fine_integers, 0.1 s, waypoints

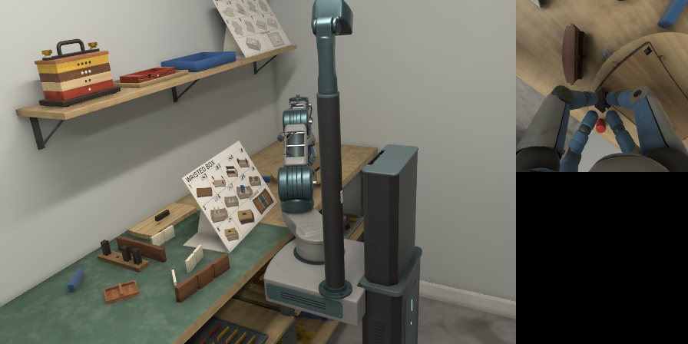R 389 -582 107, 0 -1 -100, -1 -100 1, 26, tips 0 -22 157, 22 0 157, 0 22 157, -22 0 157. Base. Camera -492 1156 817, 51 -79 -35, -85 -51 -9
38915,-58190,10652,31288,-187,9,2557,0,-2220,15671,2246,0,15717,0,2238,15726,-2232,0,15695,0,0,0

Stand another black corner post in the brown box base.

38216,-50895,17474,31421,-262,23,2795,0,-2346,15671,2336,0,15716,0,2354,15723,-2329,0,15693,0,0,1
